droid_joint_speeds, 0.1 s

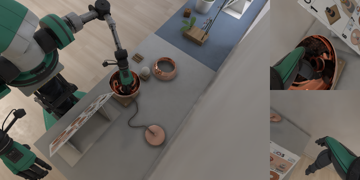R joints 118 66 -77 109 -97 89 -138, 500 -264 375, 1 1 -100, 100 0 1, 96, tips 15 -12 123, 21 106 124, 4 106 125, -13 107 122, -28 104 102. L joints 56 88 -58 121 81 -46 5, 454 291 107, 0 0 -100, -86 50 0, 60, tips 15 -9 125, 23 -84 126, 6 -84 125, -10 -40 66, -21 -39 59. Torso joints 241. Base. Camera 790 -115 1100, -24 39 -89, 78 63 6

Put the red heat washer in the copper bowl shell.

[0.00, 0.01, 0.00, 0.00, 0.00, 0.00, 0.00, 0.00, 0.000, 0.000, 0.000, 0.000, 0.000, 0.000, 0.000, 0.000, 0.000, 0.000, 0.000, 0.000, 0.000, 0.000, 0.000, 0.14, 0.05, 0.16, 0.05, 0.19, -0.24, -0.02, 0.36, 0.000, 0.000, 0.000, 0.000, 0.000, 0.000, 0.000, 0.000, 0.000, 0.000, 0.000, 0.000, 0.000, 0.000, 0.000, 0.000, 0.000, 0.000, 0.00]
